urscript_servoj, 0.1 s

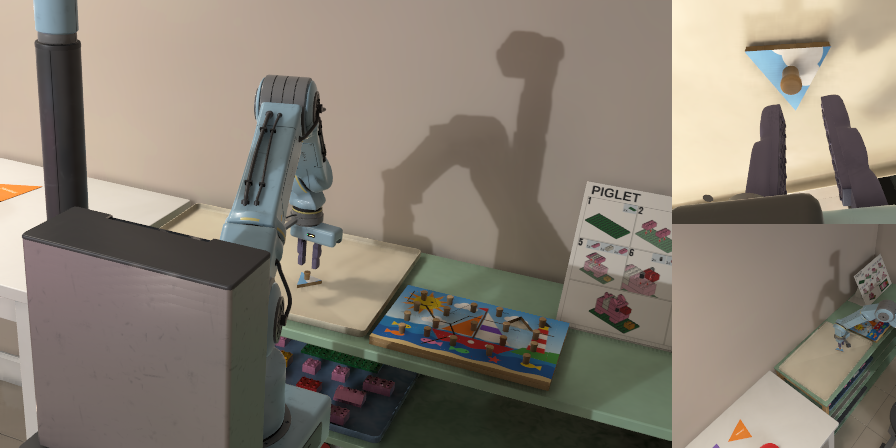R joints -15 54 -2 82 -11 52 5, 645 140 59, -1 0 -100, -13 -99 0, 22. Torso joints 499. Base. Camera -910 -489 859, 87 31 -39, 37 -93 7
servoj([-0.2555, 0.9408, -0.0353, 1.4357, -0.1943, 0.8994, 0.0942])
rq_move(176)
set_torso([0.499])
set_base([0.000, 0.000, 0.0000])

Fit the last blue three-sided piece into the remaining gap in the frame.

servoj([-0.2556, 0.9455, -0.0338, 1.4354, -0.1914, 0.8923, 0.0961])
set_base([0.000, 0.000, 0.0001])
